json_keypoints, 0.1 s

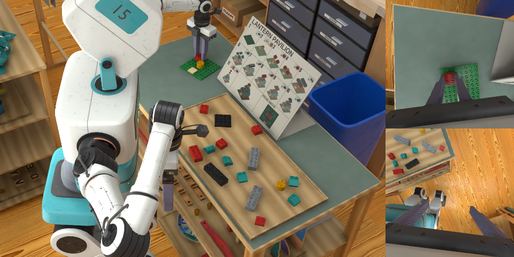R 239 -261 1063, 0 0 -100, 0 -100 0, 128. L 369 695 775, 0 0 -100, 71 -71 0, 30. Base. Camera 251 -1136 2146, 4 71 -70, 100 -2 3
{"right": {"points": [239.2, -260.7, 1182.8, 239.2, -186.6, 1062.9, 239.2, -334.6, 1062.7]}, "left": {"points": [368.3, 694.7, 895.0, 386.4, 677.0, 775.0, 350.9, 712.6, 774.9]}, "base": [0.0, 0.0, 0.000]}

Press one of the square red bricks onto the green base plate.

{"right": {"points": [239.6, -260.0, 1182.9, 239.6, -185.9, 1062.9, 239.5, -333.9, 1062.8]}, "left": {"points": [368.5, 694.8, 888.0, 375.7, 687.7, 768.0, 361.6, 701.9, 768.0]}}
